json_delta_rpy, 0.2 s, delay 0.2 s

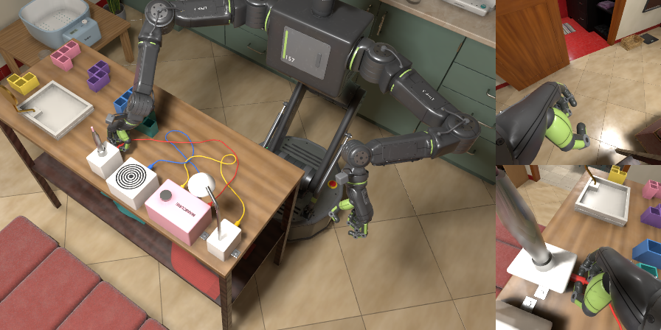R 596 -402 29, 40 21 -89, -4 -97 -25, 1, tips 16 35 105, 19 57 107, 7 45 63, -10 43 56, -22 42 51. L 498 368 152, 44 -23 -87, -16 -97 17, 21, tips 17 -22 106, 17 -72 107, 7 -43 75, -10 -40 66, -22 -39 59. Base. Camera 1119 429 1277, -48 -29 -83, -55 83 3

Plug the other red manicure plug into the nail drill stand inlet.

{"right": {"position": {"x": -5.3, "y": -0.8, "z": -0.9}, "grip": 0.00}, "left": {"position": {"x": 0.5, "y": -0.1, "z": -0.2}, "grip": 0.22}, "base": {"forward": 0.2, "left": 0.0, "turn_left": 0.1}}
